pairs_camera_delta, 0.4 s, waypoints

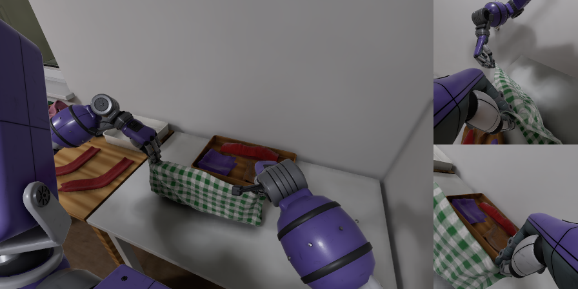R 121 127 626, 4 69 73, 8 -73 68, 0, tips 13 40 125, 23 48 125, 5 50 125, -10 43 55. L -205 44 747, 34 76 56, -80 -7 59, 0, tips 15 -40 125, 23 -50 125, 8 -49 126, -10 -43 56. Base. Camera 1468, -3 -79 -61

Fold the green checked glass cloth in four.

R: position x=-10 y=+34 z=-4 rotation rx=-2.9 ry=-1.5 rz=-1.0 thumb thumb_x=+3 thumb_y=+22 thumb_z=-8 index index_x=-3 index_y=-10 index_z=-4 middle middle_x=+0 middle_y=-9 middle_z=-4 ring ring_x=+0 ring_y=-1 ring_z=+1 | L: position x=-10 y=+34 z=-4 rotation rx=-0.8 ry=-0.7 rz=+1.8 thumb thumb_x=+2 thumb_y=-21 thumb_z=-8 index index_x=-2 index_y=+8 index_z=-4 middle middle_x=-3 middle_y=+11 middle_z=-6 ring ring_x=+0 ring_y=+1 ring_z=+1 | base forward=+0 left=+0 turn_left=+0.0
